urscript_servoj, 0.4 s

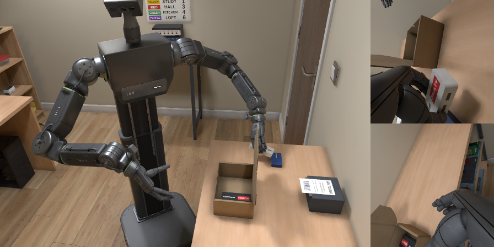R joints 33 43 -44 109 59 -46 102, 532 -61 223, 5 95 -30, 81 -21 -55, 81, tips 13 -10 103, 18 89 104, 3 90 105, -11 90 102, -24 88 86. L joints -43 56 19 108 84 -31 -82, 369 434 69, 42 27 -87, -54 84 0, 36, tips 14 -18 104, 17 -67 105, 3 -67 105, -11 -63 102, -23 -62 92. Torso joints 860. Base. Camera 1234 -269 912, -78 31 -54, 40 91 -6
servoj([0.5766, 0.7445, -0.7732, 1.8976, 1.0251, -0.7987, 1.7808]) # right
rq_move(0) # right
set_thumb([0.013, -0.010, 0.103]) # right
set_index([0.018, 0.089, 0.104]) # right
set_middle([0.003, 0.090, 0.105]) # right
set_ring([-0.011, 0.090, 0.102]) # right
set_little([-0.024, 0.088, 0.086]) # right
servoj([-0.7541, 0.9743, 0.3402, 1.8789, 1.4715, -0.5475, -1.4298]) # left
rq_move(140) # left
set_thumb([0.014, -0.018, 0.104]) # left
set_index([0.017, -0.067, 0.105]) # left
set_middle([0.003, -0.067, 0.105]) # left
set_ring([-0.011, -0.063, 0.102]) # left
set_little([-0.023, -0.062, 0.092]) # left
set_torso([0.860])
set_base([0.000, 0.000, 0.0000])

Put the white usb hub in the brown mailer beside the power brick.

servoj([0.5787, 0.7433, -0.7737, 1.8954, 1.0249, -0.8007, 1.7811]) # right
servoj([-0.7884, 0.6415, 0.3393, 2.3229, 0.7599, -0.7335, -0.8924]) # left
rq_move(186) # left
set_thumb([0.013, -0.042, 0.097]) # left
set_index([0.017, -0.052, 0.103]) # left
set_middle([0.004, -0.056, 0.103]) # left
set_ring([-0.011, -0.059, 0.101]) # left
set_little([-0.023, -0.063, 0.092]) # left
set_base([0.000, 0.000, 0.0001])
